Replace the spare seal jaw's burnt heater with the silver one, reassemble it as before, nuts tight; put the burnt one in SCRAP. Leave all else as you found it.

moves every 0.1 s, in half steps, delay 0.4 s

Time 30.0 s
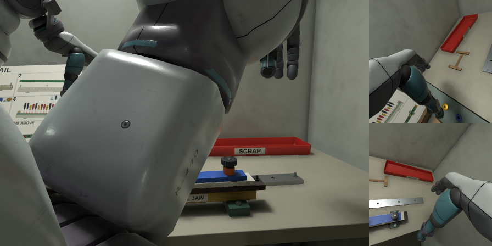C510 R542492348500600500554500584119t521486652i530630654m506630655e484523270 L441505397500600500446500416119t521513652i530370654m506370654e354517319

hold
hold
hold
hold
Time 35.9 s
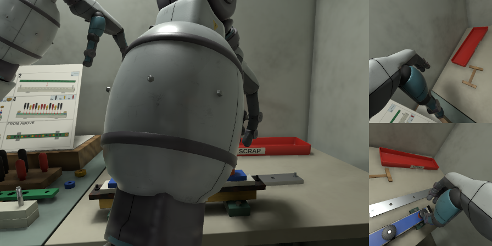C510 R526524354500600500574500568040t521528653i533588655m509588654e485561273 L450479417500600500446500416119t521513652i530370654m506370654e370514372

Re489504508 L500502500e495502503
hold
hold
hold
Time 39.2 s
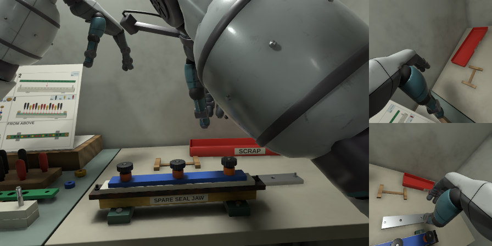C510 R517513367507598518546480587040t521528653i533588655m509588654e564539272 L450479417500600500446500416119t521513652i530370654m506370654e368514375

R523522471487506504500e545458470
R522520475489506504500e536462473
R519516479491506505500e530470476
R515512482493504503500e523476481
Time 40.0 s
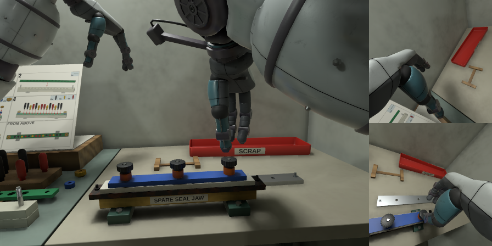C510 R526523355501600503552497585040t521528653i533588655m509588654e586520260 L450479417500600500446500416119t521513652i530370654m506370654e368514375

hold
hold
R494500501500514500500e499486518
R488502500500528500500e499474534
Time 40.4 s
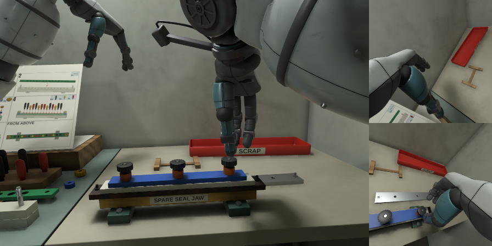C510 R527524353500600500553500585040t521528653i533588655m509588654e589517257 L450479417500600500446500416119t521513652i530370654m506370654e368514375

R486506502500534500500e500466542
R486514502498532500500e502462539
R490526500498522500500e507464523
R494536499500512500500e511470506
R498536498e513480496
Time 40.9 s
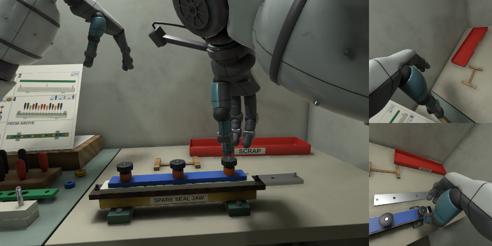C510 R526524353500600500561500579040t521528653i533588655m509588654e589515261 L450479417500600500446500416119t521514652i530370654m506370654e368514375

R500526500e509486495
Re505492497
R500504500
hold
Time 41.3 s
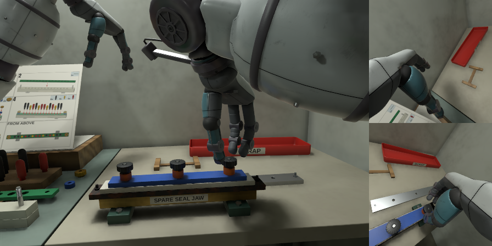C510 R524529353500600500574500568040t521528653i533588655m509588654e590508266 L450480417500600500446500416119t521513652i530370654m506370654e368514375

hold
Rt500502500i500498500m500498500
Rt500505500i500494500m500495500
hold
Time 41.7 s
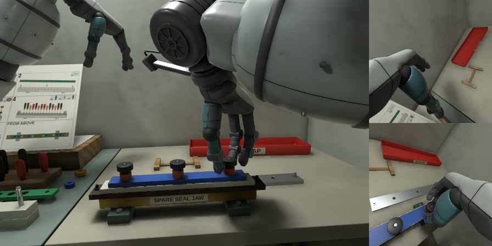C510 R524533353500600500574500567040t521528653i533588655m509588654e591506265 L450479417500600500446500416119t521513652i530370654m506370654e368514375

Rt500504500i500494500m500495500
Rt500503500i500494500m500495500
Rt500503500i500494500m500495500
Rt500503500i500494500m500495500
Rt500499500i500494500m500495500
Ri500499499m500498500
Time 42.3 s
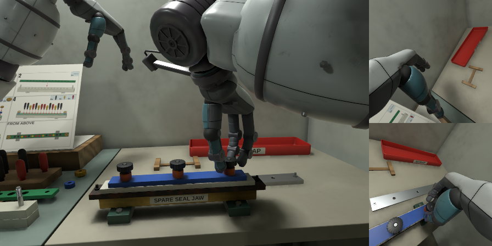C510 R524533353500600500574500567029t522533653i533582655m509583654e591506265 L450479417500600500446500416119t521514652i530370654m506370654e368514375

Rt501516496i499492497m500494497
Rt503532489i497485494m499488493
Rt505542483i496479492m499482491
R500500500500498500500
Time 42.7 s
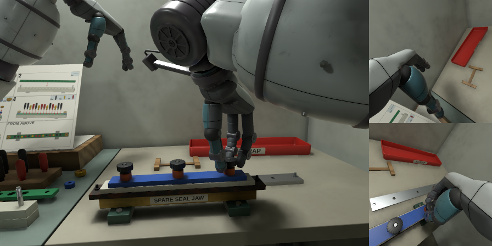C510 R524533353500600500574500567023t522534653i534576655m509578655e591506265 L450479417500600500446500416119t521513652i530370654m506370654e368514375

R502500500500480500500i497479492m499482492e523462481
R502500500500460500500e538444461
R500500500500440500500
R500500500500424502500
R500502500500416502500
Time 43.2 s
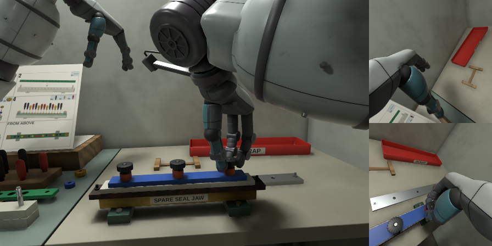C510 R524533353500600500573500568018t521537653i533575654m509576653e591506265 L450479417500600500446500416119t521513652i530370654m506370654e368514375

R500502498500416502500
R502502498500416502500
R502504498500416502500
R500504498499418504500
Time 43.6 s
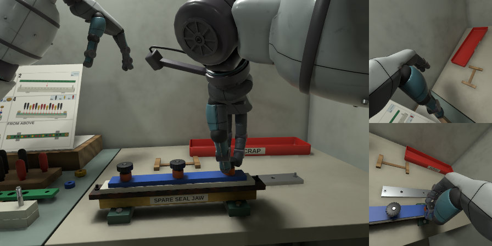C510 R524533353501600499542500591018t522537653i534575654m509576654e599497254 L450479417500600500446500416119t521513652i530370654m506370654e368514375

R500504498499420504500
R500504498500430502500
R500504498500444502500
R500504498500466502500
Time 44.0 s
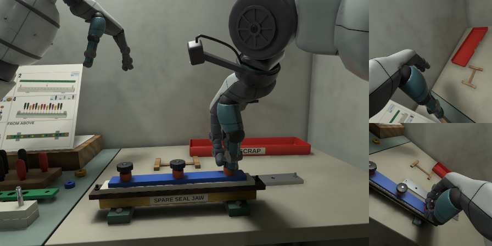C510 R524533353501600500482501598018t522537653i534575655m509576654e604492242 L450479417500600500446500416119t521514652i530370654m506370654e368514375

hold
hold
hold
R500504500498500500500t502523493i498488496m499490496
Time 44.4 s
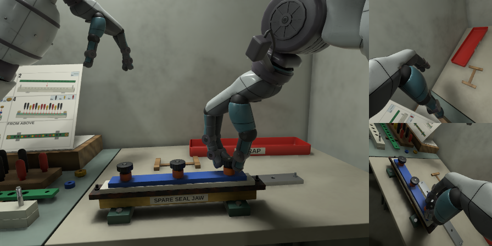C510 R524532353500600501438500578018t522537653i534575655m509576654e605490240 L450479417500600500446500416119t521513652i530370654m506370654e368514375

R500504502t500502500i500499500m500499500
R495500507t500499500i500501500m500501500
R492498515
R492500523500502500500t500501499i500501500m500501500
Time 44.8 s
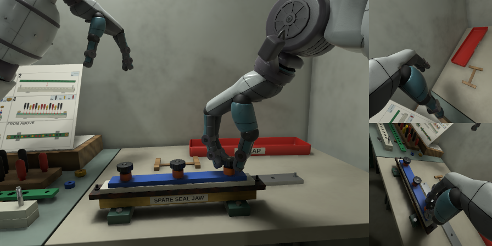C510 R524532353500600501433499574018t522537653i534575655m509576654e605490241 L450479417500600500446500416119t521513652i530370654m506370654e368514375

R494500529500506500500i500502500m500502500
R495500532500508500500t499504498i500505500m500505500
R491500531500508500500t498505498i500510500m500508500
R484500526500508500500t499509498i499508500e494496523
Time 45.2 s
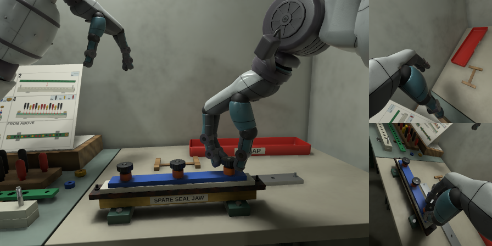C510 R523532354500600500433500575026t523530654i535576655m509577654e604490243 L450479416500600500446500416119t521513652i530370654m506370654e368514375

R477500517502508500500t502511499m500504501
R475498506502508500500t505513499
R470500498500508500500t509514499m500501500
R472500488500510500500t513512500
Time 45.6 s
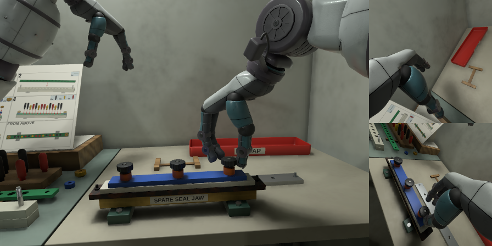C510 R523532359500600500437500578040t519521653i535581655m509582654e603491247 L450479416500600500446500416119t521514652i530370654m506370654e368514375

R475500480500510500500t518509501
R482502473500510500500
R493504469500512500500t519494503
R510506473500512502500t512487503
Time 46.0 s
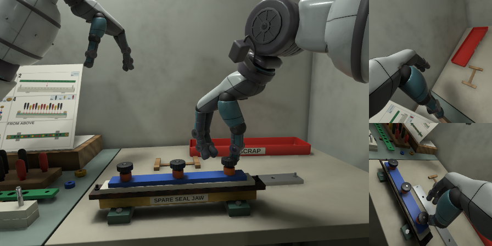C510 R520532362500600500441500580037t509528651i534586655m509586655e602490250 L450480417500600500446500416119t521513652i530370654m506370654e368514375

R523506483500510502500t506485503
R526504492498508500500t499485503
R524504500498508500500t497487502
R525500510500508500500t496490501
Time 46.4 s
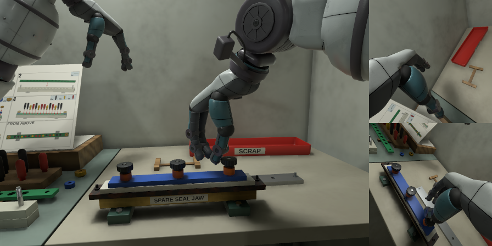C510 R517531358500600500445500584021t527545650i534586655m509586654e602491249 L449479417500600500446500416119t521514652i530370654m506370654e368514375

R522502517500510500500t494494500
R515500522500510500500t492499500
R504500525500508498500t490504500
R496500526500508498500t489509499e497496522
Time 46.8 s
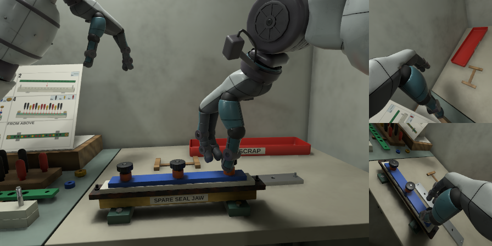C510 R522532356500600500452500587039t534526654i534586655m509586654e604491244 L450479417500600500446500416119t521513652i530370654m506370654e368514375

R486500524502508500500t488515499
R479500517502508500500t491520498
R474500508500508500500t499522498
R474500496500508500500t508520498
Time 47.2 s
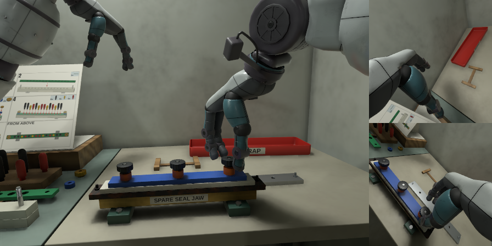C510 R524532359500600499457500590052t527513654i534586655m509586654e603491245 L450479416500600500446500416119t521513652i530370654m506370654e368514375

R474500488500510500500t513517499
R479500479500510500500
R486502472500510500500t517499502
R502504472500510500500t514490504
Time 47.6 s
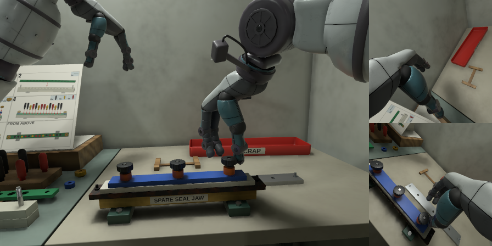C510 R522532362500600500462500593038t506527652i534586655m509586654e602491249 L450479417500600500446500416119t521514652i530370654m506370654e368514375

R514506476500510500500t511483505
R525506483500510500500t505479505
R529508492500510500500t498475505
R530510502500508500500t494476504
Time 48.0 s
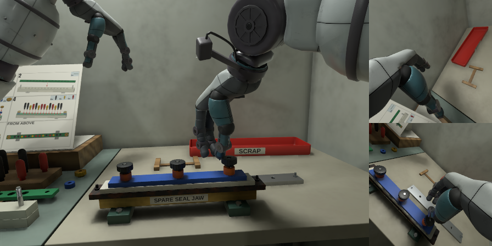C510 R518531359500600500467500594016t521550648i534586655m509586654e602491249 L449479417500600500446500416119t521513652i530370654m506370654e368514375

R528506512500508500500t488483502
R521502519500508500500t487493500e501492504
R511502524500508500500t490500500
R500500524500508500500t492506500
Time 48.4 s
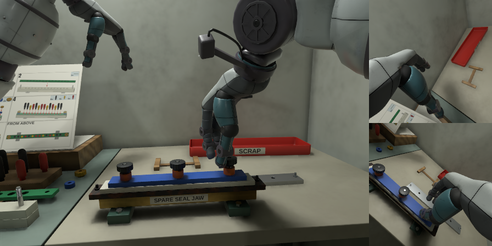C510 R522531356500600500474500596036t536529653i534586655m509586654e603492245 L449479416500600500446500416119t521514652i530370654m506370654e368514375

R491500521500508500500t495510499
R483500516500508500500t498515499
R478500511500508500500t503518499
R475498502500508500500t509520499
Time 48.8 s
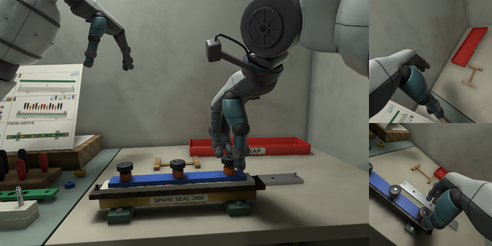C510 R526531360500600500479500598052t522513654i534586655m509586654e603491245 L450479417500600500446500416119t521513652i530370654m506370654e368514375

R472498496502510500500t514521499
R472498486500510500500t519518500
R475498478500510500500t521515500
R482500475500510500500t522506501
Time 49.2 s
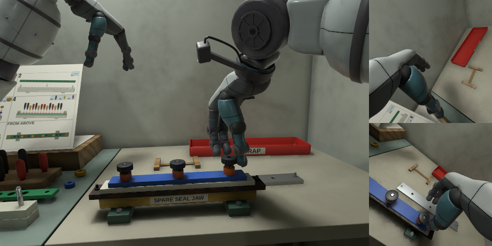C510 R525531362500600500484500599050t508515653i534586655m509586654e602492249 L450479417500600500446500416119t521514652i530370654m506370654e368514375

R490502472500510500500t522495503
R506504475498512500500t519483505
R521508481498512500500t511478506
R521508483t502477505
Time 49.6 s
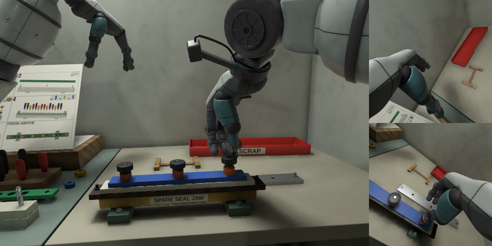C510 R523531361500600500489500599021t507544648i534586655m509586654e602492249 L450480417500600500446500416119t521513652i530370654m506370654e368514375

R513506480t499481503
R503500480t497488502
R498496484t488500500
R498496490t486506499
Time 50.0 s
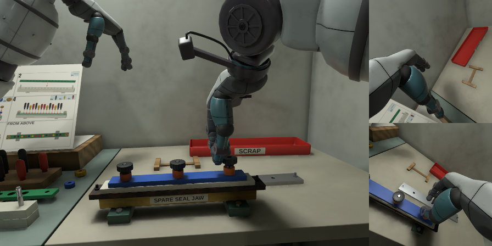C510 R522530357500600500495500600025t538540651i534586655m509586654e602493247 L449479417500600500446500416119t521514652i530370654m506370654e368514375

Rt489507499
hold
Rt498502500
Ri500498500m500499500
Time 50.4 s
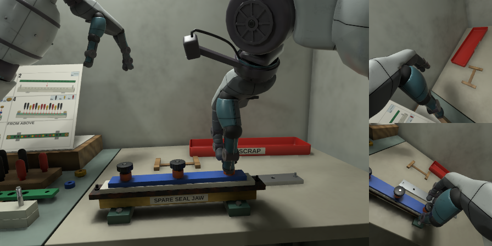C510 R524531353500600500496500600042t529524654i534586655m509586654e603493243 L450479417500600500446500416119t521513652i530370654m506370654e368514375

R500500500t499504500i500495500m500496500
Rt500505500i500495500
Rt500505500i500495500m500496500
Rt500504500i500495500m500496500
Rt500504500i500495500m500496500
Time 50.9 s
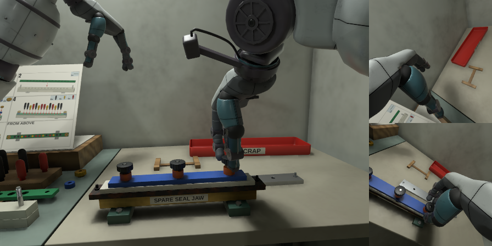C510 R524531353500600500496500600036t521529653i534586655m509586654e604493243 L450479417500600500446500416119t521513652i530370654m506370654e368514375

Rt500504500i500497500m500496500
Rt500499500i500500499m500496500
Rt500503499i500497499m500499500
Rt501510497i499493498m500497498
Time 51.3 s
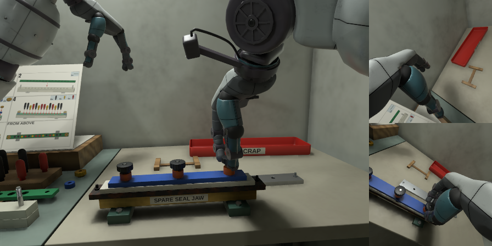C510 R524531353500600500496500600025t521535653i534579655m509581654e604493243 L450479417500600500446500416119t521513652i530370654m506370654e368514375

Rt501514497i499492499m500496498
Ri499493498
R500498500
R500482500m499495498e504484503
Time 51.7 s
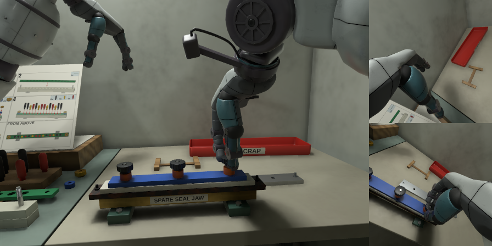C510 R524531353500600500496500600023t521535653i534578654m509578655e604493243 L450479417500600500446500416119t521513652i530370654m506370654e368514375

R502468502
R506466515i498493498
R512478530t502513496i498492498
R522488556t502515496i498491498m500494498
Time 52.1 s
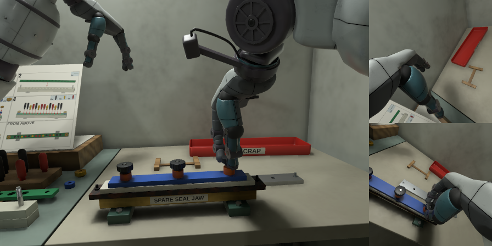C510 R524531353500600500496500600020t521537653i534577655m509578654e604493243 L450479417500600500446500416119t521513652i530370654m506370654e368514375

R532498580t503517495i499490497m500493497
R538500597e486496553
R541500603e483492556
R543500606e479494561
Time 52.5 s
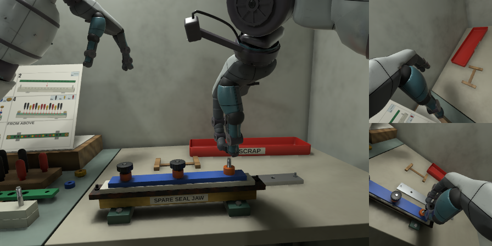C510 R525525355500600500496500600020t521537653i534577655m508578654e604489246 L450479417500600500446500416119t521513652i530370654m506370654e368514375

R543502606e477496561
R541506603e475498561
R538510599e473500557
R531528579
